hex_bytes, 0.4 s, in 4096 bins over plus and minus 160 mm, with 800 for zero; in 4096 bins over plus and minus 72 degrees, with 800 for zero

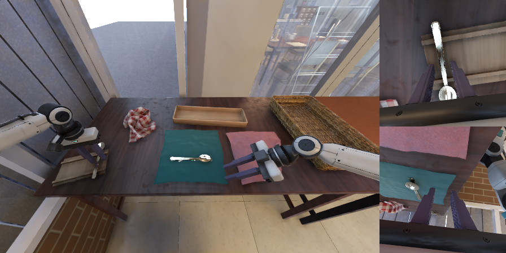R 150 476 226, -75 66 1, -1 0 -100, 34. L -421 511 309, 1 100 -1, -96 0 -28, 36. Base. Head 0 45. Camera 532, 0 70 71, 100 0 0

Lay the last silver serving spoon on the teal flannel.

800800800800800800BB77FE800805800800800FFF800800800800800
